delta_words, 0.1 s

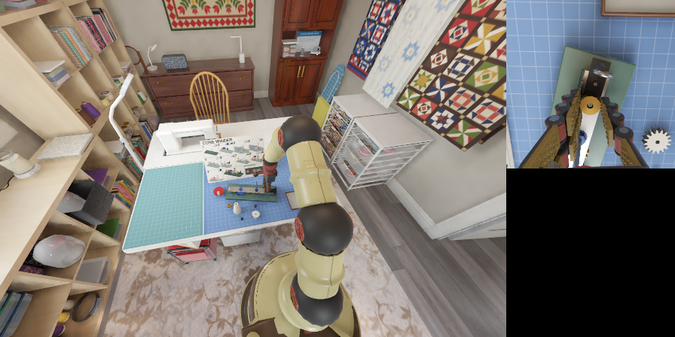R 91 906 591, 0 100 0, 24 0 -97, 25. Camera 988, 0 77 64, 100 0 0

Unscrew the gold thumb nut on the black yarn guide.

R down 1 ccw 32 close 6
